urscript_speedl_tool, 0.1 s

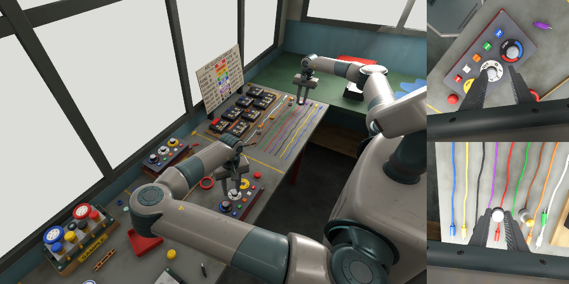R 476 857 1225, -1 100 0, -80 0 60, 27. L 14 813 567, 0 100 0, -96 0 -27, 42. Camera 907, -5 69 73, 100 7 0

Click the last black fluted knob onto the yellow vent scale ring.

speedl(in_tool([0.211, -0.004, -0.154, 0.00, 0.00, 0.00]), a=5) # right
rq_move(255) # right
speedl(in_tool([0.055, 0.281, -0.006, 0.00, 0.00, -0.61]), a=5) # left
rq_move(171) # left
